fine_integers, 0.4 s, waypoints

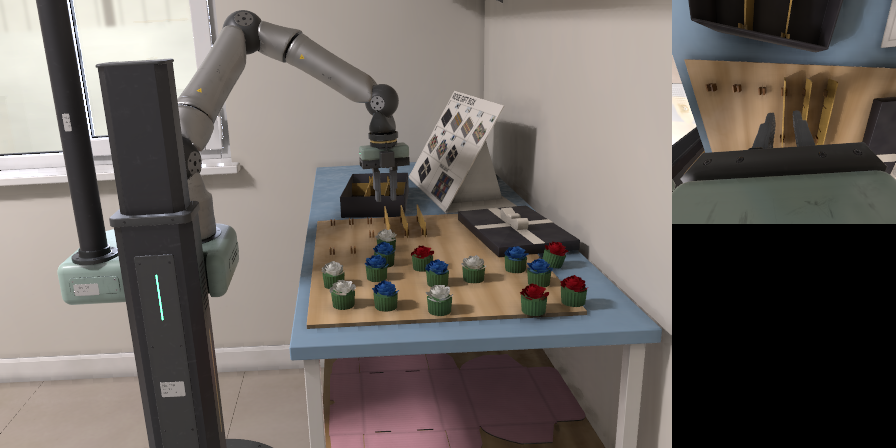R 212 -451 83, 1 -1 -100, 12 -99 1, 25. Camera -1297 -344 475, 96 1 -29, -1 -100 -6
21162,-45125,8302,31290,1854,117,2500

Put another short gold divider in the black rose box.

18224,-45099,7878,31347,-63,8,2500
